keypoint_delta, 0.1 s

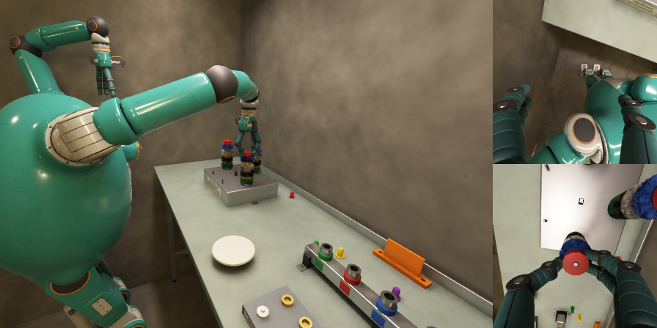R 13 275 944, 0 100 1, 78 0 63, 28, tips 0 -23 145, 12 22 146, -12 21 146. L -563 62 1014, 0 100 0, 67 0 -74, 126, tips 0 75 145, 12 -74 147, -12 -74 147. Base. Camera 489, 1 33 94, 100 -3 0

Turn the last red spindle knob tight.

R501500499508500514491500486t500519493i500485495m500487496 L500500500 B500500500
